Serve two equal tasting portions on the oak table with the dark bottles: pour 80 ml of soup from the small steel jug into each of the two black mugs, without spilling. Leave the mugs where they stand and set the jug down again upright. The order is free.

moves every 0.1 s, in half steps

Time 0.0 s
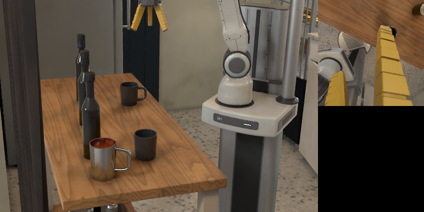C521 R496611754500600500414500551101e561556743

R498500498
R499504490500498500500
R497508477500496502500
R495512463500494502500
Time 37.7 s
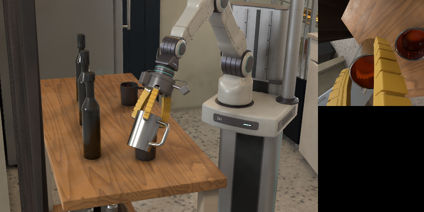C521 R496654623470586459509546588076e549572697

R532508491531470493500
R531510493529470492500
R529512494530470490500
R529516496528472490500
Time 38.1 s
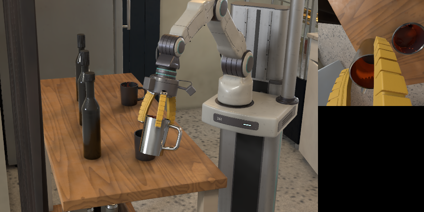C521 R502656621483595475490524597076e547579690

R527518498526472490500
R526520500524474489500
R522524501520476491500
R520528501517480492500
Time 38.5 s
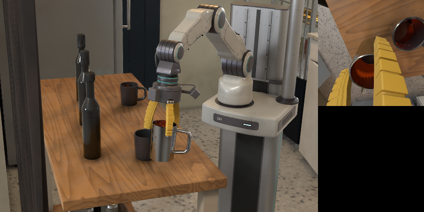C521 R508661621494599491472507596076e545587683

R518528501515484492500
R514530502511486494500
R508530503507490495500
R504524503
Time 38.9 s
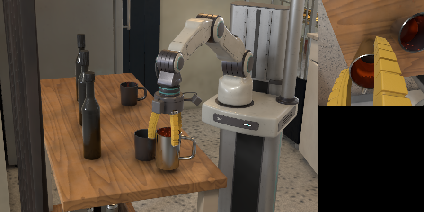C521 R511668621499600499462501592076e544593678

R500518502
R500512502500500500500
hold
R500500502
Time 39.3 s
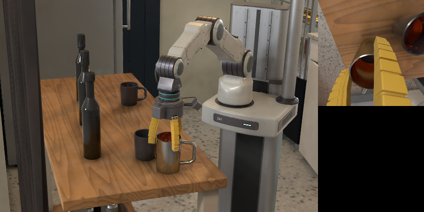C521 R511671621500600500462500592076e544595677

hold
hold
R498502502500500500521
hold
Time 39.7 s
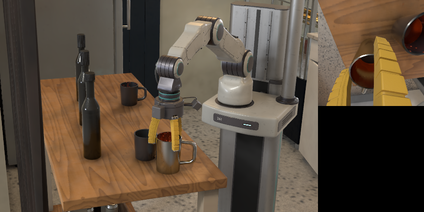C521 R511671621500600500462500592076e544595677

hold
hold
hold
R500498502500500500500
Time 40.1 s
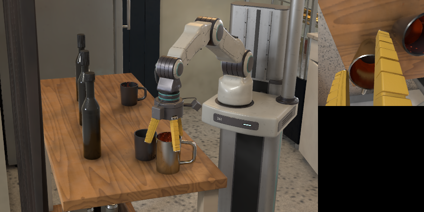C521 R511671621500600500462500592095e543595677

hold
hold
R500492500
R500478500
